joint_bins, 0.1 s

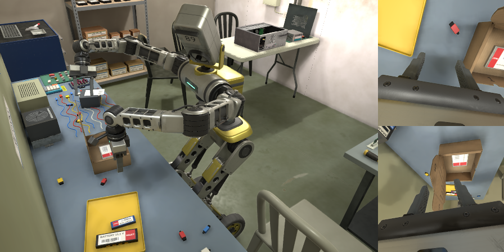R joints 110 49 -95 77 -57 75 -62, 545 -201 240, 20 54 -82, -98 5 -21, 53. L joints 108 34 -109 87 -78 79 -134, 513 164 104, 7 -1 -100, -7 -100 0, 64. Torso joints 270. Base. Camera 654 1000 815, -39 -73 -56, -89 46 1

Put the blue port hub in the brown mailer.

128 128 128 128 128 128 128 123 127 138 126 125 125 126 115 137 128 128 128 128
